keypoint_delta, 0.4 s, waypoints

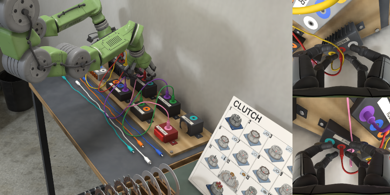R -7 820 1508, 16 92 37, -93 2 36, 36, tips 18 -26 131, 18 26 130, -18 17 147, -18 -16 146. L -124 821 1696, 40 92 -3, 9 -1 100, 36, tips 18 26 131, 18 -26 130, -18 -16 147, -18 16 147. Base. Camera 904, 0 52 85, 100 -1 0

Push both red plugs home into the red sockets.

R500487501499501501499499501t500501499i500500501m500500500r500500500 L501486502501501502500500493t500500500i500500500m500500500r500500500 B500500500
